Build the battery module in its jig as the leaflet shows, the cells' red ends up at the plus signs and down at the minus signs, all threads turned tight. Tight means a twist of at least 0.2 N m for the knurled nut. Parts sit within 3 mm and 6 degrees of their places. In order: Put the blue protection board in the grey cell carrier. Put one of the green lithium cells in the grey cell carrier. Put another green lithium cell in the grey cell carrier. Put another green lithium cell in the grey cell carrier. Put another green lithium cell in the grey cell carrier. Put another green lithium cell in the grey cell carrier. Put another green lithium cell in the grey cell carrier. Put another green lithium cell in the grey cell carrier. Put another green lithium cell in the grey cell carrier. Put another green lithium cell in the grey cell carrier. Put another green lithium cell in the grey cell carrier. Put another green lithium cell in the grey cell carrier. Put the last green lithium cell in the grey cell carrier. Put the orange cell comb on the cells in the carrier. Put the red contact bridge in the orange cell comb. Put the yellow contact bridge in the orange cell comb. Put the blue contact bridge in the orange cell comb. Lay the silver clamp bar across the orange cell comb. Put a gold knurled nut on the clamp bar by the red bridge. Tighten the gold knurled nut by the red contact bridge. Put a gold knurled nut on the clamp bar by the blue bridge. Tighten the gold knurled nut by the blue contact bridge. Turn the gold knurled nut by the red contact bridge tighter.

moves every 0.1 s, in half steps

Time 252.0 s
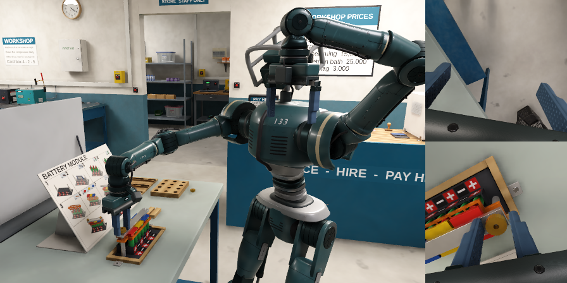C513 R430631481500600501467501405033e455573551 L549532441500600499564499423110e620498445

R500500500502378501500
R500500500500378500500
R500500500500380500500
R500500500502380501500
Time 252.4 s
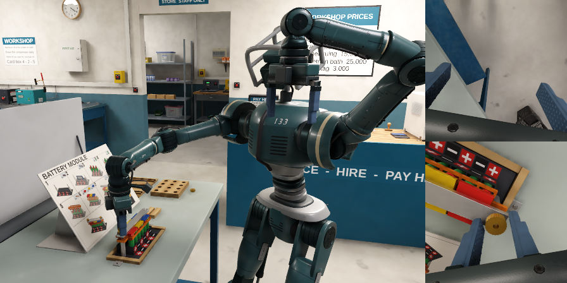C513 R430631481499600501554501416033e455572551 L549532441500600499564499423110e621498445

R500500500502388501467
R500500500500430500500
R500500500500474500500
hold
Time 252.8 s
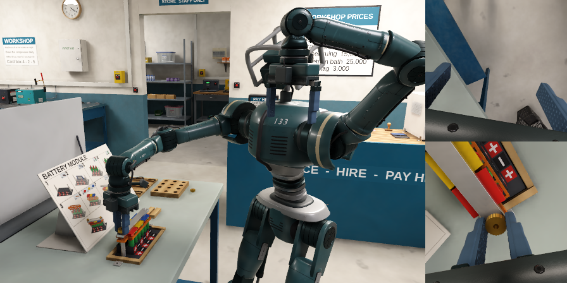C513 R430631481499600501584501446024e455571551 L549532441500600499564499423110e621498445

R500500500500508500500
R500500500500550500500
R500500500500596500500
R500500500498616499500
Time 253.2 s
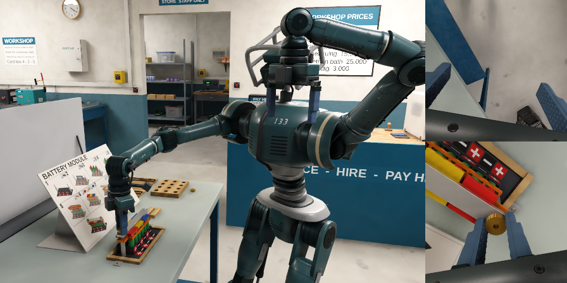C513 R430631481499600501550502414024e455571551 L549532441500600499564499423110e621498445

R500500500498622499500
R500500500498620499500
R500500500498620499500
R500500500497622501500
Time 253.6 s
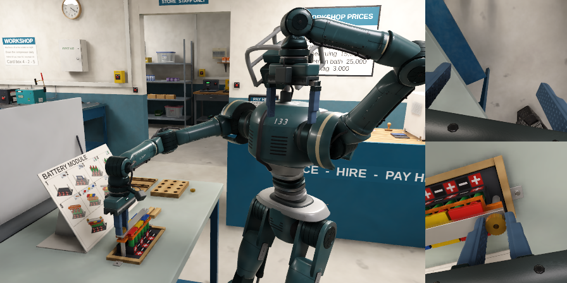C513 R430631481500600502464501407024e455572550 L549532441500600499564499423110e621498445

R500500500497620501500e502514501
R500500500497622501500
R500500500497622501500
R500500500497620501500
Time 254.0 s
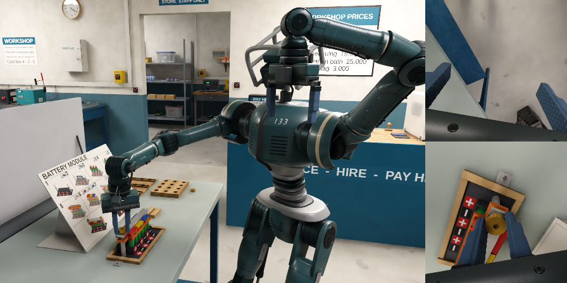C513 R430631481500600501405500470024e456575550 L549532441500600499564499423110e621498445

R500500500497620501500
R500500500497622501500
R500500500497620501500
R500500500500622500500
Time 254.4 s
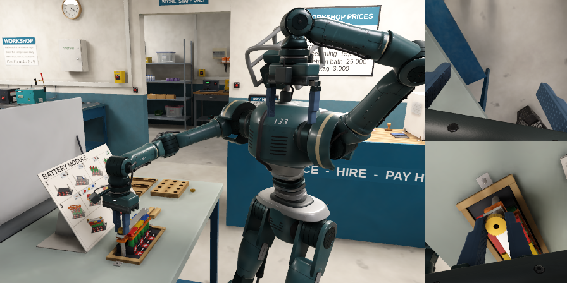C513 R430631481499600501417499556024e456576551 L549532441500600499564499423110e621498445

R500500500500620500500
R500500500498620499500
R500500500497620501500
R500500500497620501500e504516500
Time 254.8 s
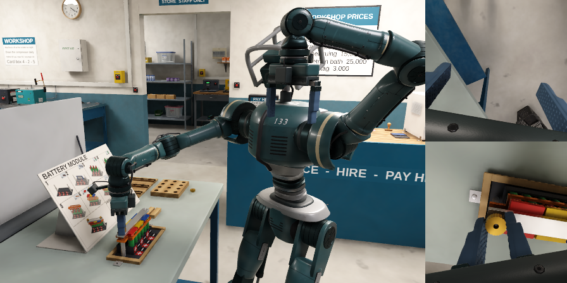C513 R430631481499600501491499600024e457578550 L549532441500600499564499423110e621498445

R500500500498620499500
R500500500498622499500
R500500500498620499500
R500500500498622499500
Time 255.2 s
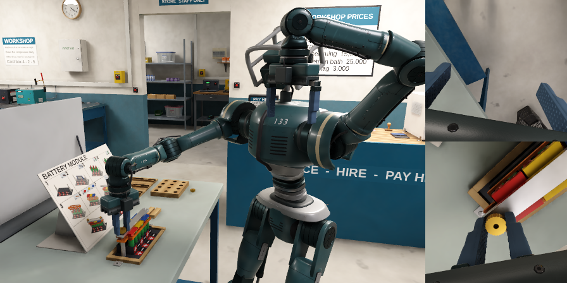C513 R430631481500600501572499569024e458581549 L549532441500600499564499423110e621498445

R500500500497622501500
R500500500497620501500
R500500500497612501500
R500500500500570500500
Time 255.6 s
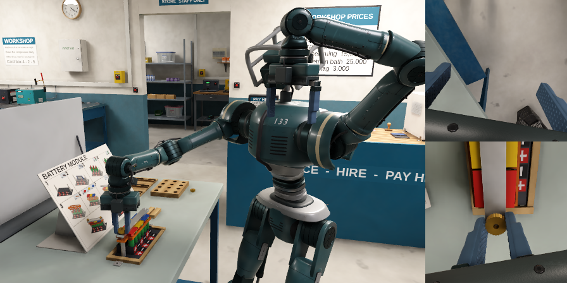C513 R430631481499600501600501493024e459583549 L549532441500600499564499423110e621498445

R500500500500526500500
hold
hold
R500500500500500500510
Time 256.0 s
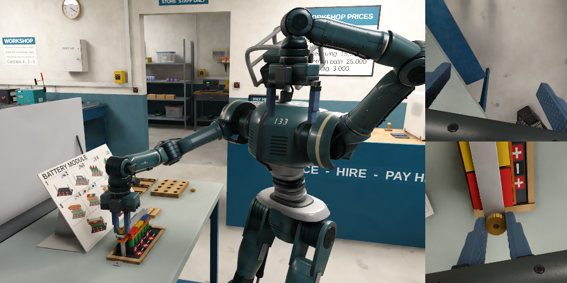C513 R430631481500600501599501488024e459583549 L549532441500600499564499423110e621498445

R500500500500500500509
hold
hold
R500500500500492500500
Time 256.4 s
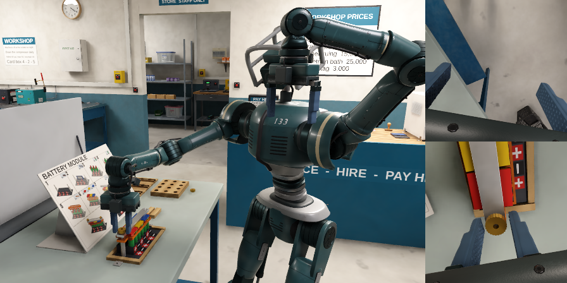C513 R430631481500600501599501488033e459583549 L549532441500600499564499423110e621498445

R500500500500454500500
R500498500500412500500
R500498500502392501500
R500500500502388501500e497494501
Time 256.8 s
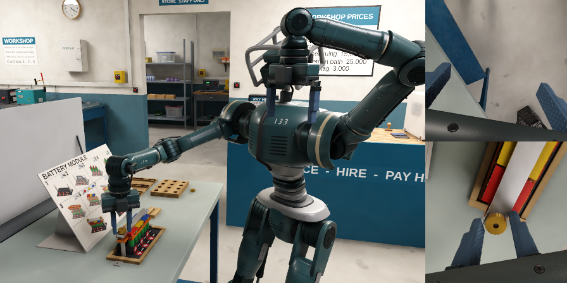C513 R430631481499600501587500550033e458582549 L549532441500600499564499423110e621498445

R500502500500388500500
R500500500500386500500
R500500500502386501500
R500500500502388501500
